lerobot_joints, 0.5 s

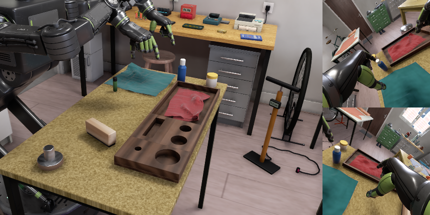R joints 95 8 -80 103 -130 97 -88, 481 82 179, 17 11 -98, 98 -3 17, 59, tips 15 -4 124, 15 97 126, 6 43 74, -10 40 66, -21 39 59. L joints 91 74 -73 123 67 -69 53, 478 273 179, 17 -11 -98, -98 2 -18, 59, tips 15 4 125, 15 -98 126, 6 -44 74, -10 -40 66, -21 -40 59. Torso joints 290. Base. Camera 907 -944 574, -28 83 -48, 94 35 5
{"right_j1.pos": 95.2, "right_j2.pos": 7.9, "right_j3.pos": -79.7, "right_j4.pos": 103.2, "right_j5.pos": -130.2, "right_j6.pos": 96.9, "right_j7.pos": -87.6, "right_grip.pos": 62, "right_thumb_x.pos": 14.8, "right_thumb_y.pos": -3.9, "right_thumb_z.pos": 124.4, "right_index_x.pos": 15.3, "right_index_y.pos": 97.2, "right_index_z.pos": 125.7, "right_middle_x.pos": 6.4, "right_middle_y.pos": 43.3, "right_middle_z.pos": 74.0, "right_ring_x.pos": -9.9, "right_ring_y.pos": 40.4, "right_ring_z.pos": 65.7, "right_little_x.pos": -21.5, "right_little_y.pos": 39.0, "right_little_z.pos": 59.4, "left_j1.pos": 90.7, "left_j2.pos": 73.5, "left_j3.pos": -73.2, "left_j4.pos": 123.4, "left_j5.pos": 67.3, "left_j6.pos": -69.4, "left_j7.pos": 53.2, "left_grip.pos": 62, "left_thumb_x.pos": 14.6, "left_thumb_y.pos": 3.6, "left_thumb_z.pos": 124.5, "left_index_x.pos": 14.8, "left_index_y.pos": -97.7, "left_index_z.pos": 125.8, "left_middle_x.pos": 6.4, "left_middle_y.pos": -43.7, "left_middle_z.pos": 74.1, "left_ring_x.pos": -10.0, "left_ring_y.pos": -40.1, "left_ring_z.pos": 65.8, "left_little_x.pos": -21.1, "left_little_y.pos": -39.5, "left_little_z.pos": 59.1, "t1.pos": 289.6, "forward.pos": 0.0, "left.pos": 0.0, "turn_left.pos": 0.0}

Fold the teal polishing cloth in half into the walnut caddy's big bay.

{"right_j1.pos": 100.1, "right_j2.pos": -1.4, "right_j3.pos": -87.8, "right_j4.pos": 100.3, "right_j5.pos": -117.2, "right_j6.pos": 95.7, "right_j7.pos": -75.7, "right_grip.pos": 62, "right_thumb_x.pos": 14.9, "right_thumb_y.pos": -3.9, "right_thumb_z.pos": 124.4, "right_index_x.pos": 15.3, "right_index_y.pos": 97.3, "right_index_z.pos": 125.7, "right_middle_x.pos": 6.4, "right_middle_y.pos": 43.3, "right_middle_z.pos": 74.1, "right_ring_x.pos": -9.9, "right_ring_y.pos": 40.4, "right_ring_z.pos": 65.9, "right_little_x.pos": -21.3, "right_little_y.pos": 39.0, "right_little_z.pos": 59.4, "left_j1.pos": 88.3, "left_j2.pos": 85.3, "left_j3.pos": -75.2, "left_j4.pos": 126.9, "left_j5.pos": 76.0, "left_j6.pos": -69.7, "left_j7.pos": 42.8, "left_grip.pos": 61, "left_thumb_x.pos": 14.7, "left_thumb_y.pos": 3.5, "left_thumb_z.pos": 124.6, "left_index_x.pos": 14.9, "left_index_y.pos": -97.0, "left_index_z.pos": 125.8, "left_middle_x.pos": 5.7, "left_middle_y.pos": -43.7, "left_middle_z.pos": 74.3, "left_ring_x.pos": -10.1, "left_ring_y.pos": -40.6, "left_ring_z.pos": 65.3, "left_little_x.pos": -21.4, "left_little_y.pos": -39.7, "left_little_z.pos": 58.6, "t1.pos": 290.0, "forward.pos": 0.0, "left.pos": -0.1, "turn_left.pos": 0.0}
